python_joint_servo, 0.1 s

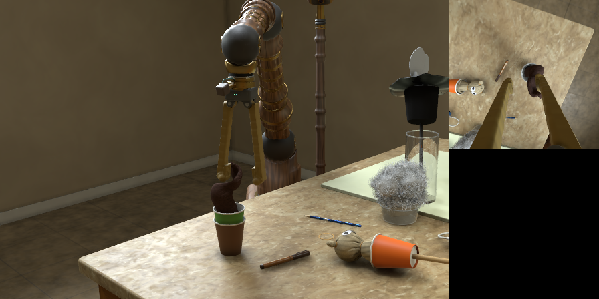R joints 6 37 60 -1 80 -166, 1046 -107 206, 5 -3 -100, -34 -94 1, 70. Camera 2512 -34 669, -96 -7 -26, -7 100 -4
arm.servo_j([0.097, 0.650, 1.043, -0.024, 1.393, -2.890])
arm.gripper.move(0.070)

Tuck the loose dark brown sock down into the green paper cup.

arm.servo_j([0.090, 0.641, 1.059, -0.065, 1.396, -2.882])
arm.gripper.move(0.030)
